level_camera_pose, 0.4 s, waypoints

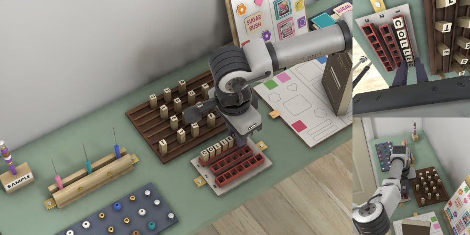R 104 979 707, 12 99 8, -54 0 84, 19. Camera 1769, -2 79 61, 100 2 0
R526745427512599508446500584019

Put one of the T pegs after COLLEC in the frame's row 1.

R525738427512599506454500589019
